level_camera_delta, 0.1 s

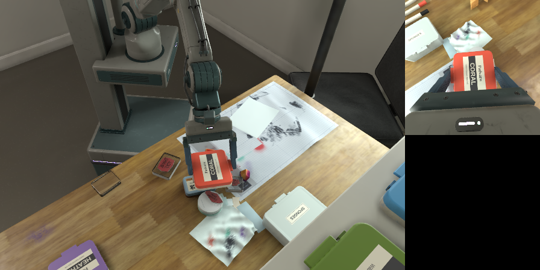R 29 667 482, 10 82 -56, -99 0 -17, 100. Camera 1495, 1 75 66, 100 -1 0

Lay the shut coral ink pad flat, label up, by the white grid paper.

R546500530500489500494
